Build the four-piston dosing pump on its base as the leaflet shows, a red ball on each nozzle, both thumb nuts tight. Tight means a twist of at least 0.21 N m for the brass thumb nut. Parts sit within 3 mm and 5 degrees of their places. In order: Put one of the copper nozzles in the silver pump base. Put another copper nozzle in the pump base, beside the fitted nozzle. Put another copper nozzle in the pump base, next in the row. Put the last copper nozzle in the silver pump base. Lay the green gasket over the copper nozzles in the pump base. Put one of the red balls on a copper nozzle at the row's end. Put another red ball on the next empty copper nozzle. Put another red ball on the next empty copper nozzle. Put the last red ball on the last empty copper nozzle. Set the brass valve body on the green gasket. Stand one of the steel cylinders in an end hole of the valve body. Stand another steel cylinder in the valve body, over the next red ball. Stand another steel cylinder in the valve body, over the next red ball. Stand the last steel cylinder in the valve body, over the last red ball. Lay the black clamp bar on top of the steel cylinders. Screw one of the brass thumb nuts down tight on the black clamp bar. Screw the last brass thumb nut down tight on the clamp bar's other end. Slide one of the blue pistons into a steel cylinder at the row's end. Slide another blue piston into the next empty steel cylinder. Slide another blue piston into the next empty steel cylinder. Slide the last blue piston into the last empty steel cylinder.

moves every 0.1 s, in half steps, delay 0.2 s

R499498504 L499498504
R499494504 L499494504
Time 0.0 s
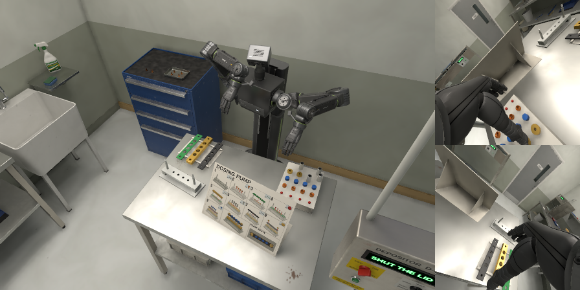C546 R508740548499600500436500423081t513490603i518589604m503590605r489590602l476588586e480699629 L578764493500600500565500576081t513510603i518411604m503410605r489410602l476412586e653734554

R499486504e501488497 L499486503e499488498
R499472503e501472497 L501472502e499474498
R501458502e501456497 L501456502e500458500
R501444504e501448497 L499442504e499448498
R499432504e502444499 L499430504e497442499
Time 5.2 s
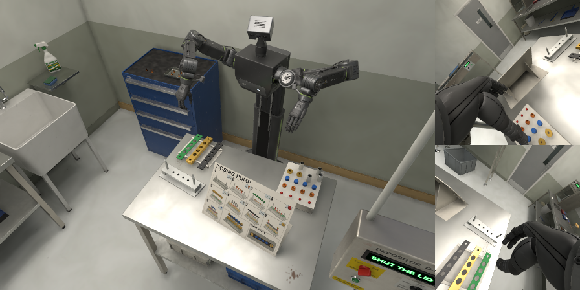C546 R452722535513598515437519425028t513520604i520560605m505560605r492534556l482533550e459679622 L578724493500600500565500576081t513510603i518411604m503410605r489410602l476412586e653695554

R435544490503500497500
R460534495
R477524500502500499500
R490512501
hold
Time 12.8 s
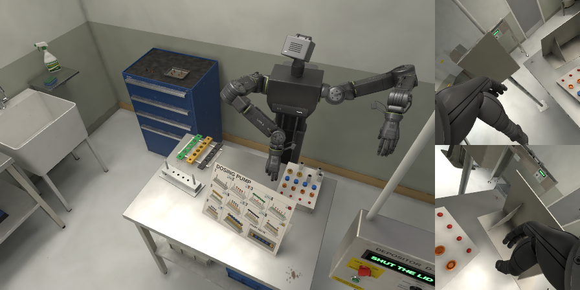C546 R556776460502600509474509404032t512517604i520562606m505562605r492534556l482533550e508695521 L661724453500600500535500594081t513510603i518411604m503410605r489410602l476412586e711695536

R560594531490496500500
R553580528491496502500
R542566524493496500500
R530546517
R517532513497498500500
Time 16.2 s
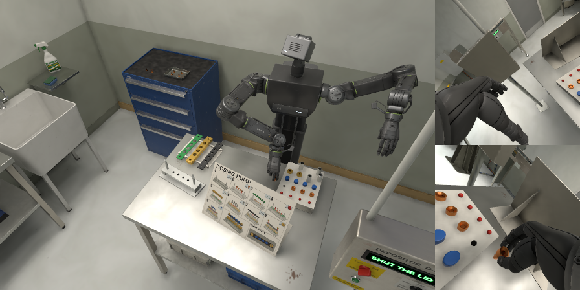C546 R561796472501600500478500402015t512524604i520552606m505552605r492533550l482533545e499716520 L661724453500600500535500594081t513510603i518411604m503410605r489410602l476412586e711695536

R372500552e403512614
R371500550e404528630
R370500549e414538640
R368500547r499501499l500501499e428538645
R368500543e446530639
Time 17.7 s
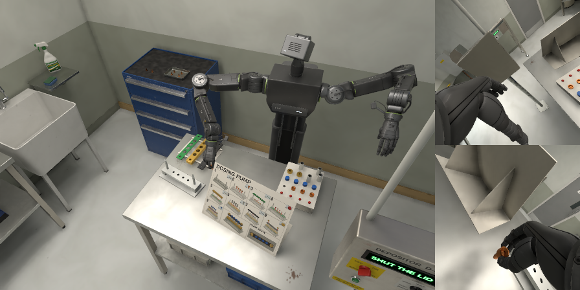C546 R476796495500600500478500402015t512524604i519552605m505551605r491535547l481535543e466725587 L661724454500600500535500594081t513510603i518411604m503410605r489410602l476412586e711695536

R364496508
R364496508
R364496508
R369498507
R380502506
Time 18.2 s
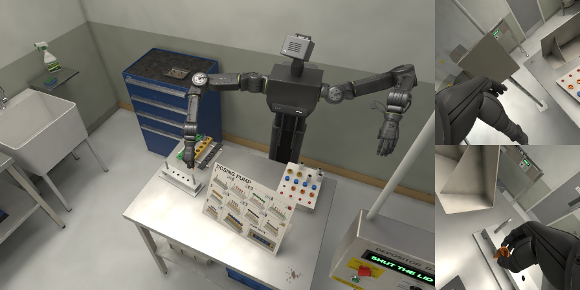C546 R448796497501600501478501402015t512524604i519552605m505551605r491535547l481535543e466725588 L661724454500600500535500594081t513510603i518411604m503410605r489410602l476412586e711695536

R403512507
R430520507
R455524506
R474522505
R488514504
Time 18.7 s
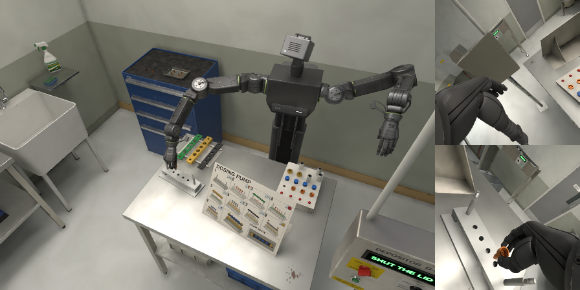C546 R424797498501600500478500402015t512524604i519552605m505551605r491535547l481535543e466728579 L661724453500600500535500594081t513510603i518411604m503410605r489410602l476412586e711695536

hold
hold
hold
hold
hold
R503498500
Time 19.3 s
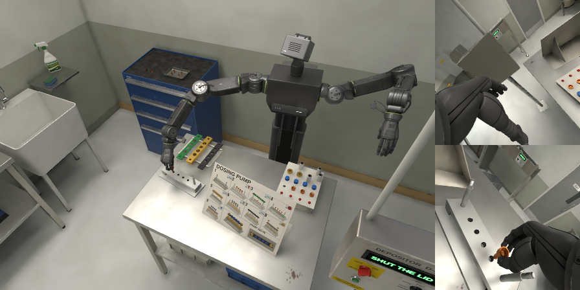C546 R421800499500600500478500402015t512524604i519552605m505551605r491535547l481535543e466730577 L661724454500600500535500594081t513510603i518411604m503410605r489410602l476412586e711695536

R504498499
hold
hold
Rt500514496r500501500
hold
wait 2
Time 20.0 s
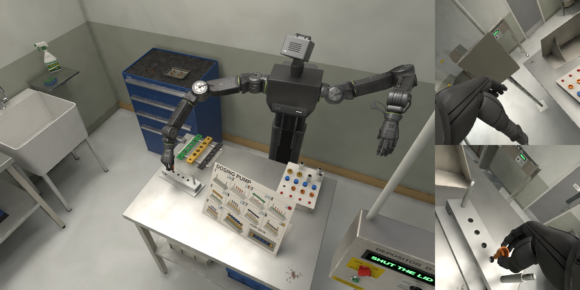C546 R421800498500600500478500402015t512524604i519552605m505551605r491535547l481535543e466730577 L661724454500600500535500594081t513510603i518411604m503410605r489410602l476412586e711695536

hold
hold
R502500506499500498500
R503502508
R503506508499500498500
R502512506
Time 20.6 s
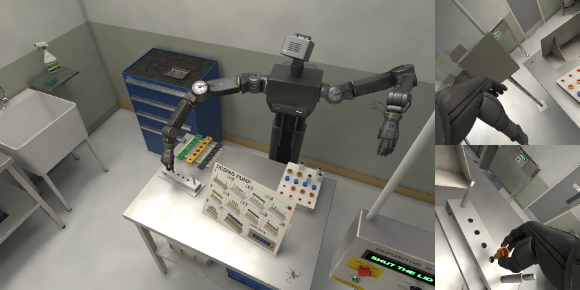C546 R421800498500600500478500402015t511524604i519552605m505551605r491536547l481535543e466730577 L661724454500600500535500594081t513510603i518411604m503410605r489410602l476412586e711695536

R502516503
R501520502
R501526502
R501532502t502515496
R501530502
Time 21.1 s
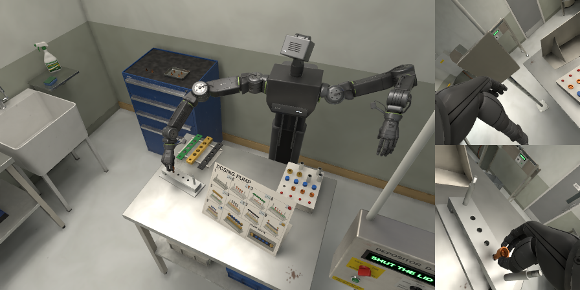C546 R421803499501600500478500402015t511524604i519552605m505551605r491536547l481535543e466732577 L661724454500600500535500594081t513510603i518411604m503410605r489410602l476412586e711695536

R502526503t502511497i499494498m500496498
Rt500504499i500498499m500498499
Rt500499500i500501500m500501500
R501500502t500499500i500501500m500501500
Rt500498500i500502500m500502500
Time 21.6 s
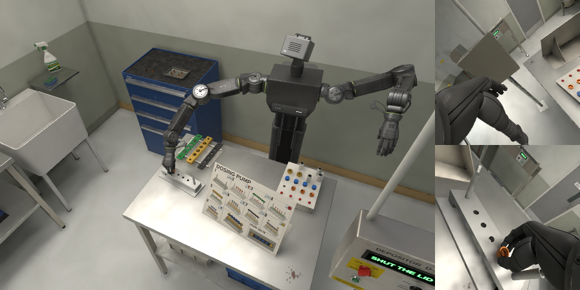C546 R421809499501600500478500402015t512524604i519552605m505552605r491536547l481535543e467735575 L661724453500600500535500594081t513510603i518411604m503410605r489410602l476412586e711695536

Rt500498500i500502500m500502500
Rt500494500i500507500m500507500r500499501l500499501
Ri500507500m500507500r500498503l500500502
Rt501497500m500506500r500499505l500499503
Rt501499500r500499504l501498505
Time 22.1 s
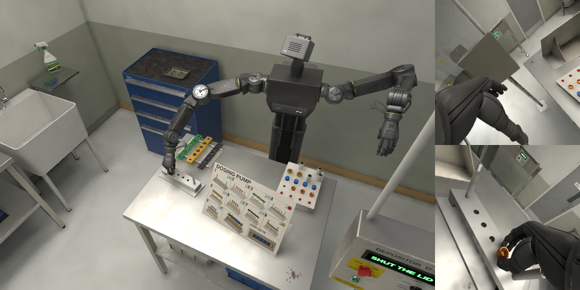C546 R421809499501600500478500402023t511520604i520556605m505555605r491536547l481535543e467735574 L661724454500600500535500594081t513510603i518411604m503410605r489410602l476412586e711695536

hold
Rr500500502l500500502
Rr500500502l500500501
Rm501500500l500500501
Rr500500502l501499502
Rr500500502
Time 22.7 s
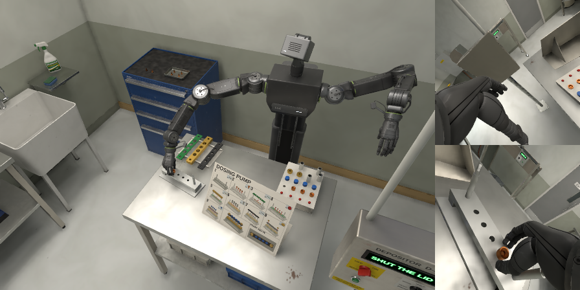C546 R421809499501600500478500402032t512517604i520561605m505561605r491534553l482533548e467735574 L661724454500600500535500594081t513510603i518411604m503410605r489410602l476412586e711695536

hold
R501494502
R501486502
R508476501
R517464500e496474518
R542464499e494466529
R572472497e494462536
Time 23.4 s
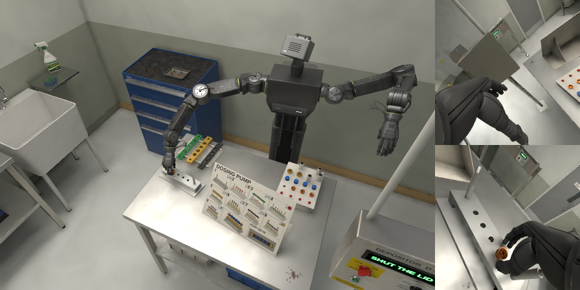C546 R422808499501600500478500402032t512517604i520561605m506561605r491534555l482532550e467734575 L661724453500600500535500594081t513510603i518411604m503410605r489410602l476412586e711695536

R605484495e495468541
R627492494e498482541
R638494492
R642494490
R643492489
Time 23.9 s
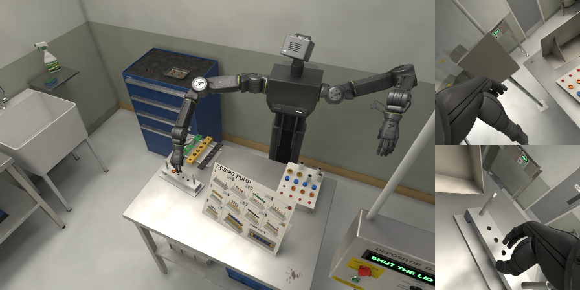C546 R436803498500600500478500403032t512517604i520561605m506561605r491534555l482532550e466727583 L661724454500600500535500594081t513510603i518411604m503410605r489410602l476412586e711695536

R644494490
R643494489
R642494487
R641496486
R641494483e500498446
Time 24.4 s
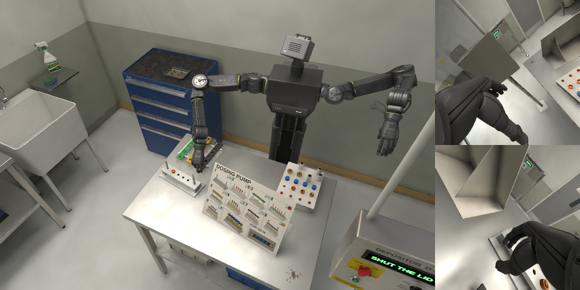C546 R463802496500600500478500402032t512517604i520561605m506561605r491534555l482532550e466727587 L661724454500600500535500594081t513510603i518411604m503410605r489410602l476412586e711695536

R640496481e503500433
R639494477500500500500
R638496475
R637494471
R638494468e529512384
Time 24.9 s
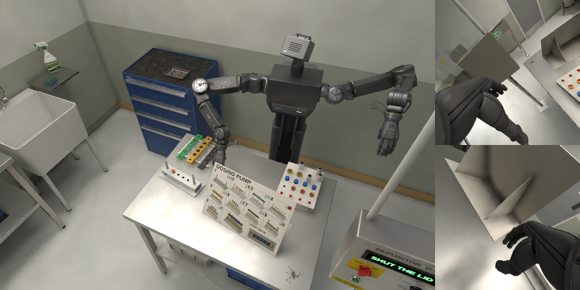C546 R495801492500600500478500402032t512517604i520561605m506561605r491534555l482532550e466728576 L661724453500600500535500594081t513510603i518411604m503410605r489410602l476412586e711695536

R637494464e540512376
R636494462e552510372
R634496459e564506371
R634496456e575506373
R633494454e583506380
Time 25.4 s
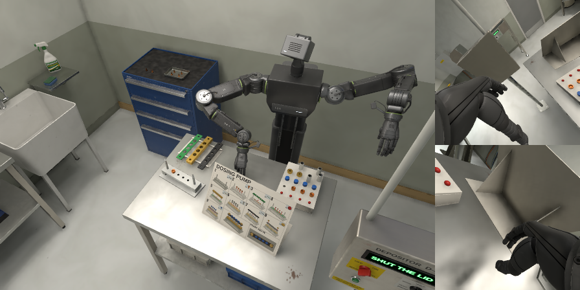C546 R523800485500600500478500402032t512517604i520561605m506561605r491534555l482532550e472730552 L661724453500600500535500594081t513510603i518411604m503410605r489410602l476412586e711695536

R632494453e593496384
R632492453e609482388
R630492451e621464394
R632492450e629466405
R629494452498500501500e626482422
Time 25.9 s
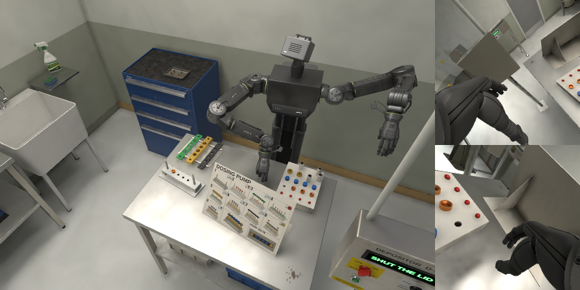C546 R550800474501600500478500402032t512517604i520561605m506561605r491534555l482532550e490730527 L661724453500600500535500594081t513510603i518411604m503410605r489410602l476412586e711695536

R621496455e615498440
R604504463e600512456
R581516472
R557522483
R536522491
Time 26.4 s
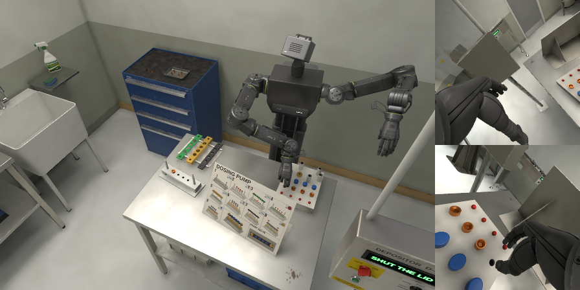C546 R576799464500600500478500403032t512517604i520561605m506561605r491534555l482532550e515727511 L661724453500600500535500594081t513510603i518411604m503410605r489410602l476412586e711695536

R520518497
hold
hold
hold
hold
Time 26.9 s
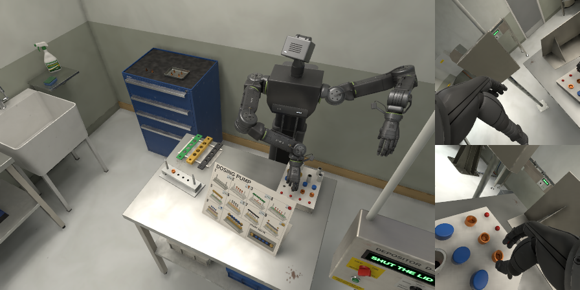C546 R585803462500600500478500402032t512517604i520561605m506561605r491534555l482532550e523731509 L661724453500600500535500594081t513510603i518411604m503410605r489410602l476412586e711695536

hold
hold
R497500502
R495500504
hold
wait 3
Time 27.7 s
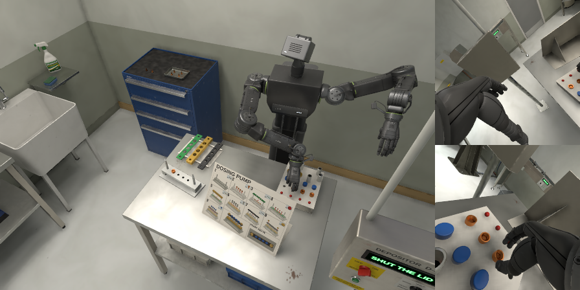C546 R584804462500600500478500402032t512517604i520561605m506561605r491534555l482532550e523731509 L661724453500600500535500594081t513510603i518411604m503410605r489410602l476412586e711695536

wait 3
R498506504
R498514504t500503500i500497500m500498500
R498520504t500508500i500495500m500495500
R498520504t500505500
R497516502t500504500i500495500m500495500
R497510502t500504500i500495500m500495500
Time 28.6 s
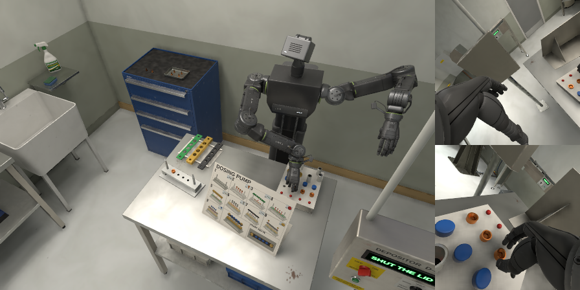C546 R584806462500600500478500402024t512521604i520558605m506558605r491534555l482532550e523732509 L661724453500600500535500594081t513510603i518411604m503410605r489410602l476412586e711695536

R498506501i500495500m500495500
R500502503t500499500i500499500m500499500
Rt501505498i500498499m499499499
R500498503t501511496i499495498m499497498r500500498l500500498
R500492503t502515496i499493498m499494498l501500498
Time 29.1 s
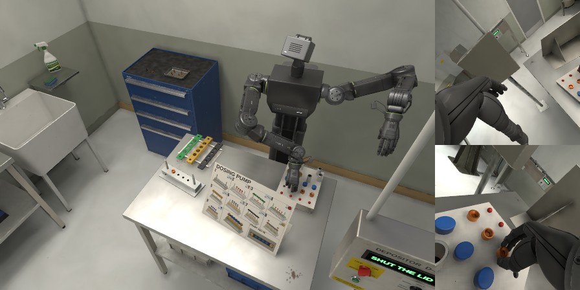C546 R584808462500600500478500402018t512523605i520554606m506553605r491534555l482532550e523734509 L661724453500600500535500594081t513510603i518411604m503410605r489410602l476412586e711695536

R500480503r500500497
R497460502i499492498m500494498l501500498e493474500
R494444505r500500498e490460500
R478436511r500500498l500500498
R457442519t501513496r500500498l500500498
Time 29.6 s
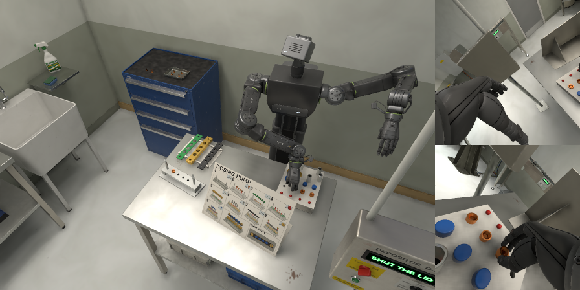C546 R584806462500600500478500402015t513526604i520554605m505553605r492534553l483533548e523733509 L661724453500600500535500594081t513510603i518411604m503410605r489410602l476412586e711695536

R421458531502500499500
R392478542r500500498l500500498e404464541
R372492549e401452551
R366496551e402452560
R366498554r500501498l500501499
